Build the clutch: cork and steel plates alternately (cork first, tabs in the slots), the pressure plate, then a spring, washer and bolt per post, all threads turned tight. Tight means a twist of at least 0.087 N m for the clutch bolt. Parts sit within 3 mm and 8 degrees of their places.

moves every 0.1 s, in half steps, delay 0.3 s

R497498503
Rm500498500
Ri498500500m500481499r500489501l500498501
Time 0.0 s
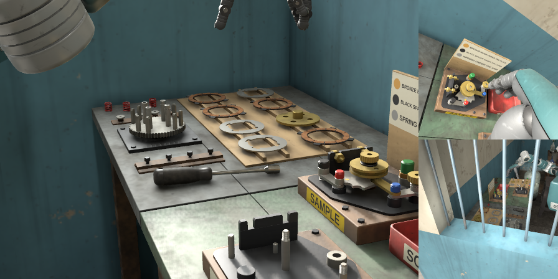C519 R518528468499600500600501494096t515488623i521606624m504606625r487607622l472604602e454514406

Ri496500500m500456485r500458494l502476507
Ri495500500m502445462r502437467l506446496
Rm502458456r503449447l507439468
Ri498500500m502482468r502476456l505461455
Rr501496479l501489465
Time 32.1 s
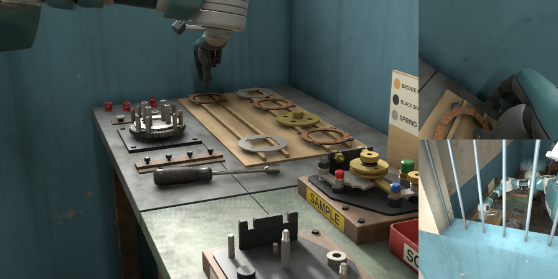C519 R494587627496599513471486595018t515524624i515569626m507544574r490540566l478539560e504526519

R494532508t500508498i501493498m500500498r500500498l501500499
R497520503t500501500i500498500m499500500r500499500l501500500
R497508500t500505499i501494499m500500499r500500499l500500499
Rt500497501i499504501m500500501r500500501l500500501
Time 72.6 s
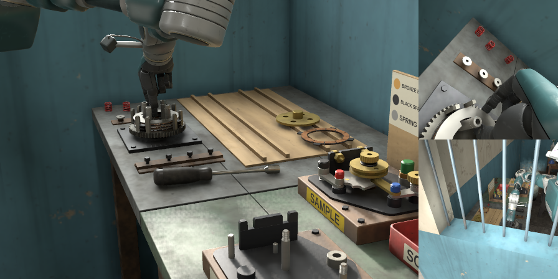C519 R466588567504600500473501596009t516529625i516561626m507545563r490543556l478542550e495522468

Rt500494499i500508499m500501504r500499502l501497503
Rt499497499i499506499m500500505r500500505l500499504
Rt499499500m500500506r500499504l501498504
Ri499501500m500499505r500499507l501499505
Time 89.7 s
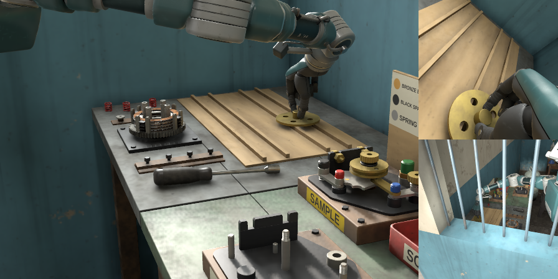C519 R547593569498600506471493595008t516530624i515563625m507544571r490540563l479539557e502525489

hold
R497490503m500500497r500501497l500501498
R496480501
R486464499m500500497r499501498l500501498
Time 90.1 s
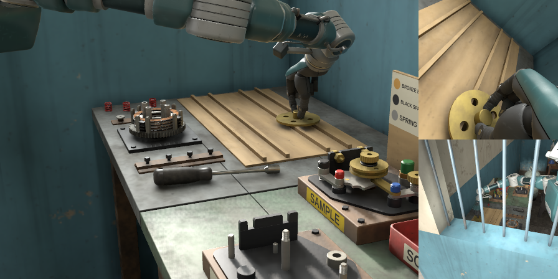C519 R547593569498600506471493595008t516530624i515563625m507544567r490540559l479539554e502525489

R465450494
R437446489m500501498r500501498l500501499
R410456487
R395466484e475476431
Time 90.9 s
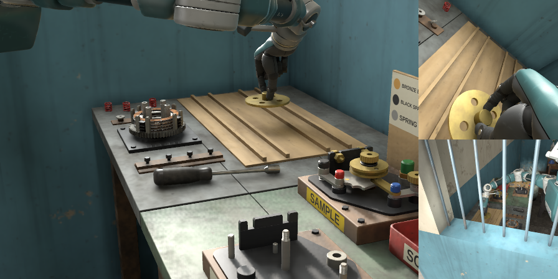C519 R524579566499600506471493596009t515530624i515563625m507545563r490542556l478541551e497517470

R388476483e471488456
R388482483e472488460
R388488483
R389494484
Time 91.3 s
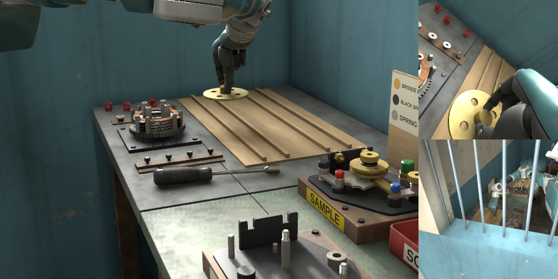C519 R500574562498600507470493595009t516530624i515563625m507545563r490542556l478541551e490513459

R392496484
R407502486
R435512491
R465514497
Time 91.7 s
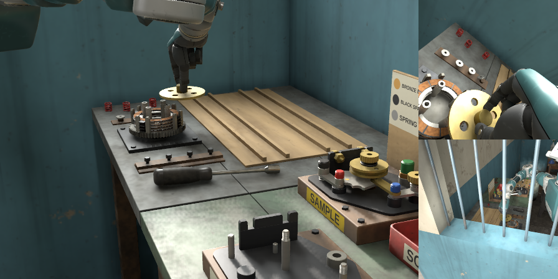C519 R477572558498600507470493595009t516530624i515563625m507545563r490542556l478541551e485512453

R486508499
hold
hold
hold
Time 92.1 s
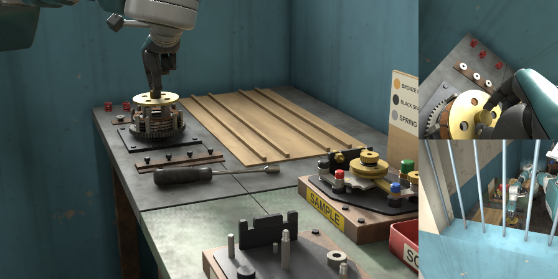C519 R468575557498600507470493595009t516530624i515563625m507545563r490542556l478541551e484513452

hold
hold
R499498501t501521493r499501500l500501500
hold
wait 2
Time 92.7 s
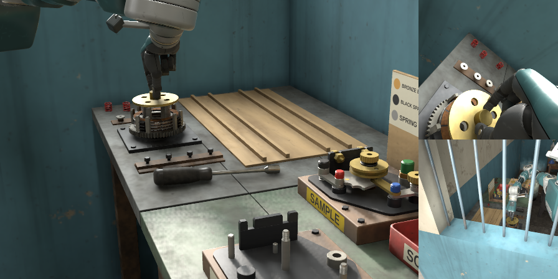C519 R469575557498600507470493595009t515530624i515563625m507545563r490542556l478541551e484513452

R496500501
R496506501499500499500
R496508501
R499508501
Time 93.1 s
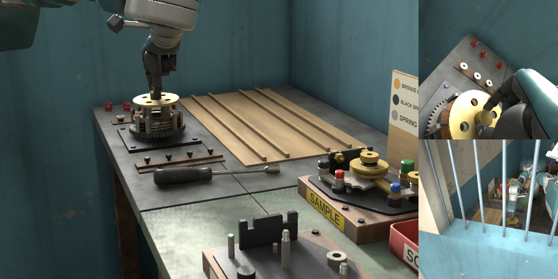C519 R469575557498600507470493595009t515530624i515563625m507545563r490543556l478542551e484513452

R499508501
R496510501
R496510501
R497510500
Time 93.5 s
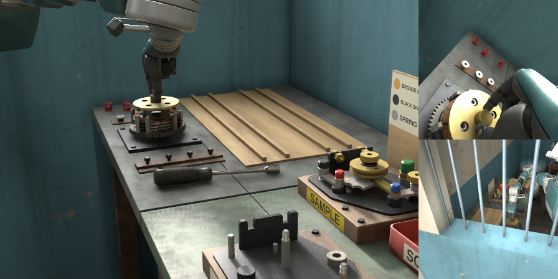C519 R469577557498600506470493595009t515530624i515563625m507545563r490543556l478542551e485514452

R497508500
R496508501
R497508503
R499510501
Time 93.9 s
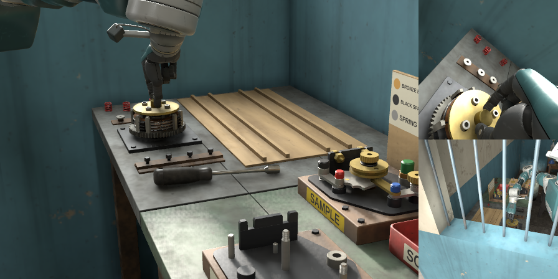C519 R469580557498600506470493595009t515530624i515563625m507545563r490543556l478542551e485515453

R497510500
R497508500
R499506501
R497498500
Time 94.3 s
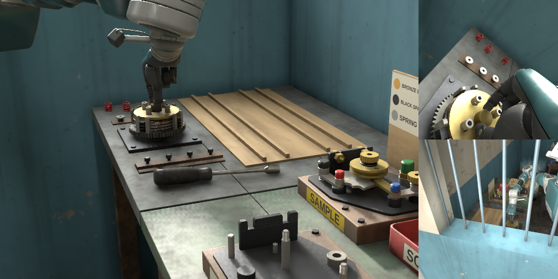C519 R468583557498600506470493595009t515530624i515563625m507545563r490543556l478542551e485516453

R497496500
hold
hold
hold
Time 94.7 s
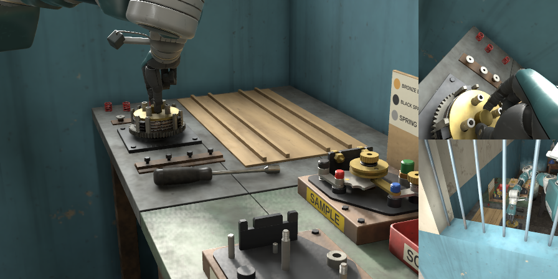C519 R468583557498600506470494595009t515530624i515563625m507545563r490543556l478542551e485516453

hold
R499500501t501513496i502487496
Rt500502500i500498500
Rt500499500i500501500
Rt500499500i500501500
Rt500498500i500502500
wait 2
Rt500499500m500500501
Rt500498500i500501500m500499505r500498504l500500503
Rm500498507r500499504l501498505
Ri500501500m499499504r500498507l501497506
Rm499500502
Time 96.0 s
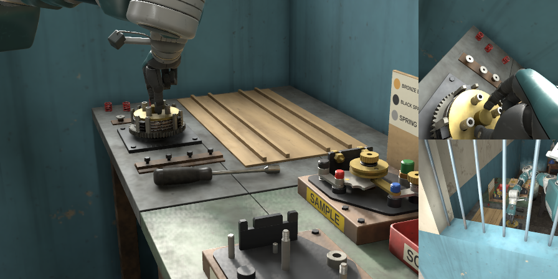C519 R469583557498600506470493595014t515527624i515567625m507545564r490543556l478542551e485516453

R496492501m500500502r500499505l500500502
R496474501m500500502r500500502l500500502
R495462515m500500502r500500502
R490468549m500500502
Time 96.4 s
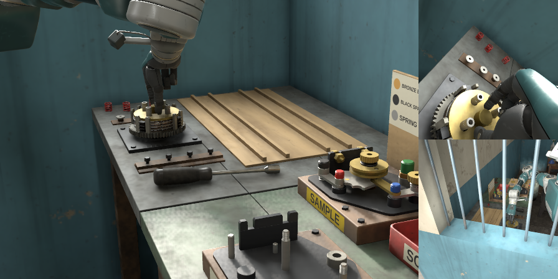C519 R469583557498600506470493595015t515526624i515568625m506544569r490540563l479539557e485516453

R486484580m500500502
R486496596m500500502
R485504600m500500502
R483508601500502500500e546516612
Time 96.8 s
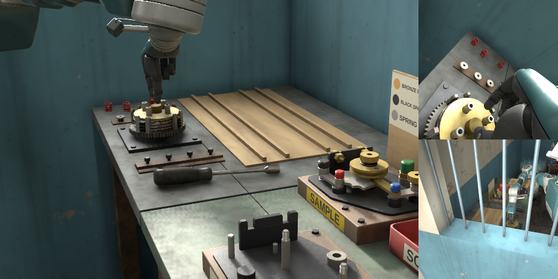C519 R468576563498600506470493595015t515526624i515568625m506543572r490540566l478539559e492516462

R482510600
R483512598
R483514598
R486514598503500500500
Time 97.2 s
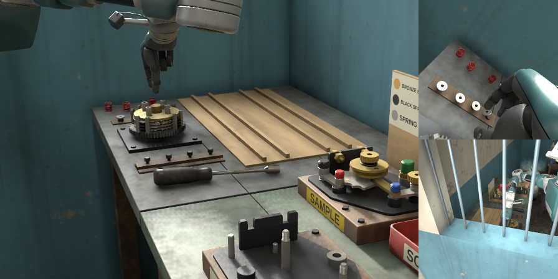C519 R465578585498600505471494595015t515526624i515568625m507543574r490540566l478539559e502520486

R485514597
R485520591e495518590
R487526576e492514577
R492530545
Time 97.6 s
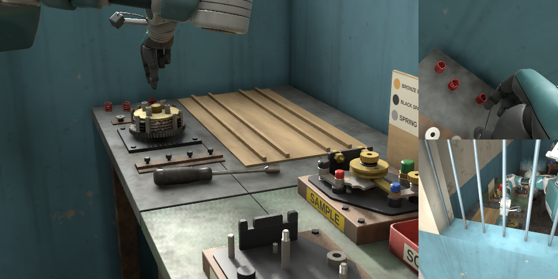C519 R462581606497600506471493595015t515526624i515568625m507543574r490540566l478539559e504525508

R496528520
hold
R497504500
R497500500
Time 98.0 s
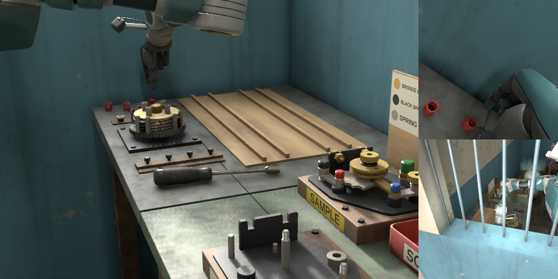C519 R460586620497600506471493595015t515526624i515568625m507543574r490540566l478539559e503529520

hold
R499506501
R499518499
R499528499
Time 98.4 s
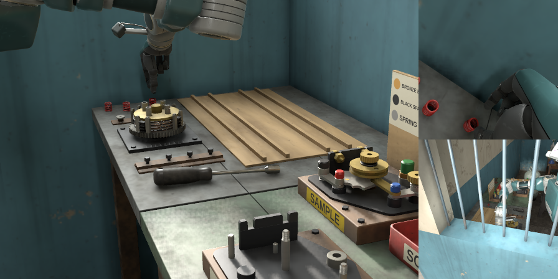C519 R460588620498600507471493595015t515526624i515568625m507543574r490540566l478539559e503529520

R499532499
R497528500
R499520501
R499514501
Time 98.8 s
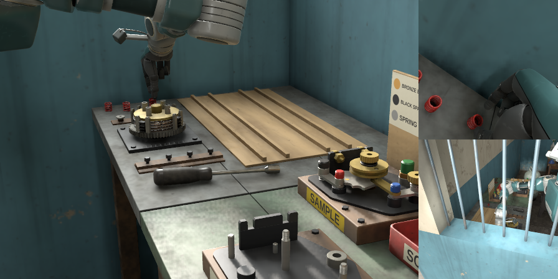C519 R461593620498600507471493595015t515526624i515568625m507543574r490540566l478539559e502532519

hold
hold
hold
hold
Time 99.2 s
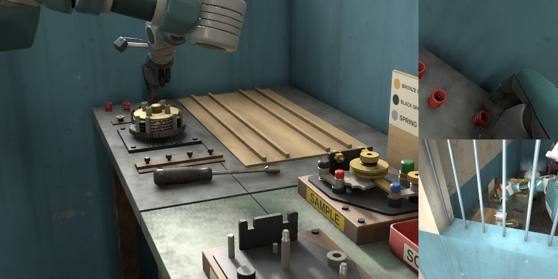C519 R461596620498600507471493595015t515526624i515568625m507543574r490540566l478539559e501534519

Rt500501500i500498500
Rt500504500i500495500
Ri500495500
Rt500504500i500494500
Rt500504500i500494500
Ri501494500
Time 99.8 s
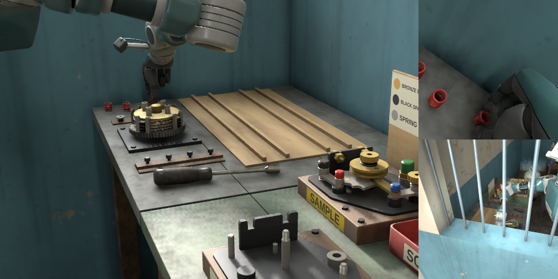C519 R461596620498600507471493595011t515528624i515564626m507543574r490540566l478539559e501534519

Rt501500500i500498499
Rt501505499i501494498m500500499r500500499
Rt501509497i501492497m500500497r500500497l501500497
hold
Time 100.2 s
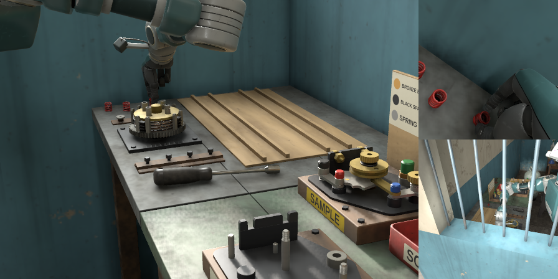C519 R461596620498600507471493595007t515530625i516560626m507543574r490540566l478539559e501534519

Rt500510498i501492498m500500497r500500497
Rm500500497r500500497l501501498
Rt501509498m500500497l501501498
Rm500500497r500500497l500500498
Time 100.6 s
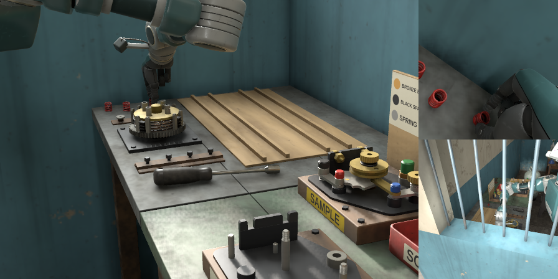C519 R461596620498600507471493595006t515531624i516560625m507543571r490540563l479539556e501534519

R496490501m500500497r500501497l500500498
R496480498
R502466482i501491497m500500497r500501497l500501498
R508456458
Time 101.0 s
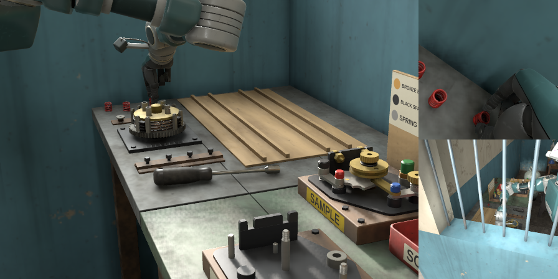C519 R461595620498600507471493595006t515531624i515560626m507544567r490540560l479540554e501534519

R514454431
R518460409m500501498r500501499l500501499e509462408
R520466399e503460395
R520466399
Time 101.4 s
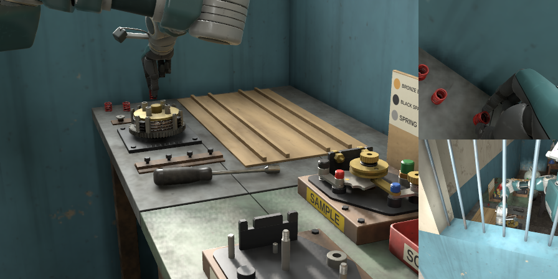C519 R462587611498600507471493595006t515531624i516560626m507544564r490541557l478541552e503529510

R520466399t502508498r500501499
R520466399
R521470398
R521478398
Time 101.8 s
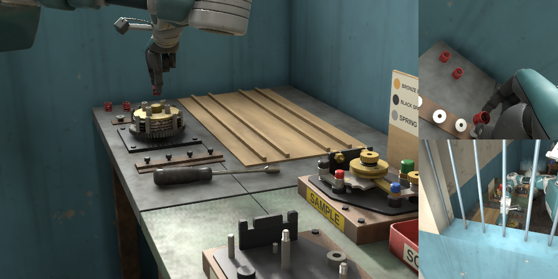C519 R467580589498600507471493595006t515531624i516560626m507545563r490542556l478542551e502521486

R521486398
R520494402
R516500422
R510502445
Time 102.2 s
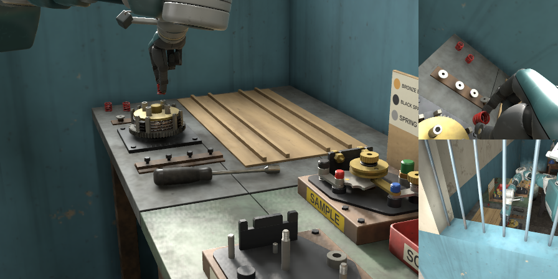C519 R472575567498600507471492595007t516531624i516559625m507545563r490543556l478542551e491516461

R504502472
R500502492
hold
hold
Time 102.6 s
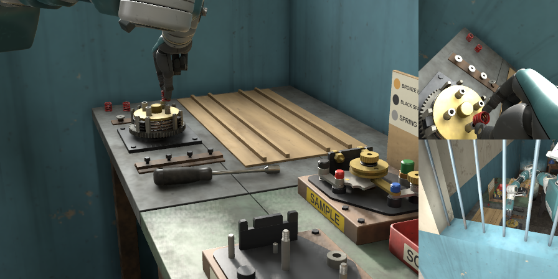C519 R475575554498600507471492595007t516531624i516559625m507545563r490543556l478542551e482513449

hold
R497502500499500499500
R499506501
R499510501
R499510501
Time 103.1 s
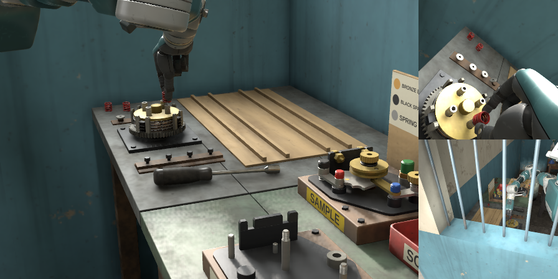C519 R475575554498600507471493595007t516531624i516559625m507545563r490543556l478542551e482513449

R496510501
R496510501
R497510500
R497508500t500509498
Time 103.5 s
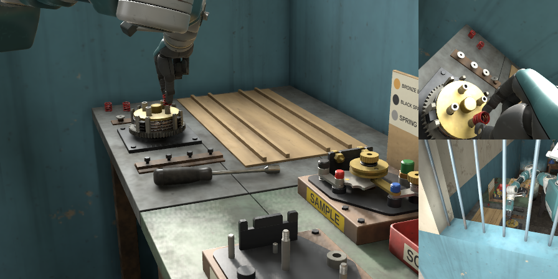C519 R475577554498600506471493595007t516531624i516559625m507545563r490543556l478542551e482514449

R497508500
R499510501
R499510501
R497508503
